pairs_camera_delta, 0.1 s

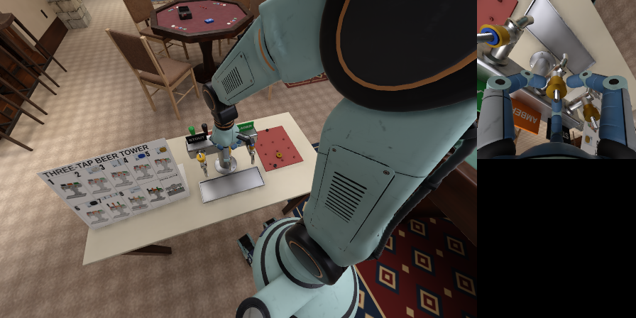R -43 -28 608, 0 53 85, -85 45 -28, 35, tips 0 -25 132, 22 12 133, -21 13 132. Base. Camera 741, 0 -53 -85

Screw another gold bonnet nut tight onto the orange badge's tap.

position x=+0 y=+0 z=+0 rotation rx=+0.0 ry=-14.7 rz=-23.7 grip=-1 thumb thumb_x=+0 thumb_y=+0 thumb_z=+0 index index_x=+1 index_y=+0 index_z=+0 middle middle_x=+0 middle_y=+0 middle_z=+0
